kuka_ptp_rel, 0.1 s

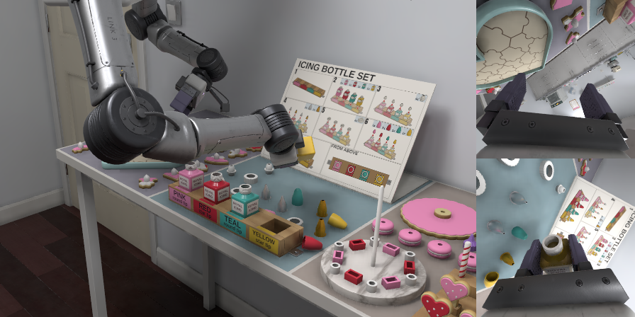R joints 15 35 -50 99 -104 43 16, 401 -82 132, 14 79 -60, -21 62 76, 43. L joints -21 45 -30 122 75 -80 34, 113 180 140, -50 -59 -64, 19 -79 59, 94. Torso joints 692. Base. Camera 363 -1196 570, -6 92 -38, 100 6 0

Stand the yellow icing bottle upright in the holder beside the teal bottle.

R: PTP_REL {A1 -3.06, A2 0.78, A3 2.83, A4 0.50, A5 3.83, A6 -2.68, A7 4.52}
R: GRIP(39.0)
